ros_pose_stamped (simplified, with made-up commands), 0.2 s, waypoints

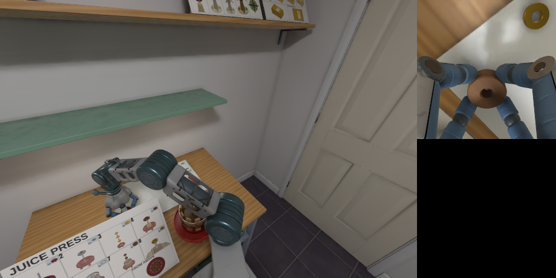R 594 224 70, 1 1 -100, 15 -99 -1, 39, tips 0 -28 157, 29 0 157, 0 30 157, -29 0 157. Base. Camera 14 114 780, 69 -46 -55, -55 -83 0
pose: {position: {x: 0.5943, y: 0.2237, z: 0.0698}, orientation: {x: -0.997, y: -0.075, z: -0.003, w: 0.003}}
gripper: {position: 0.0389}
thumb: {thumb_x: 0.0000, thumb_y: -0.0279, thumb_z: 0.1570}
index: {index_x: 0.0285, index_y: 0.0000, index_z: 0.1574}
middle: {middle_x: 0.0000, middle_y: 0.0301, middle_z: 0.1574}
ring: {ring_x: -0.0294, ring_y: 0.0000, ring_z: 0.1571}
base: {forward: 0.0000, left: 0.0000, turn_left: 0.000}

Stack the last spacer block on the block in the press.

pose: {position: {x: 0.5687, y: 0.1742, z: 0.1014}, orientation: {x: -0.998, y: -0.057, z: 0.007, w: 0.005}}
gripper: {position: 0.0238}
thumb: {thumb_x: 0.0000, thumb_y: -0.0144, thumb_z: 0.1515}
index: {index_x: 0.0065, index_y: 0.0000, index_z: 0.1474}
middle: {middle_x: 0.0000, middle_y: 0.0086, middle_z: 0.1474}
ring: {ring_x: -0.0094, ring_y: 0.0000, ring_z: 0.1476}
base: {forward: 0.0000, left: 0.0000, turn_left: -0.001}
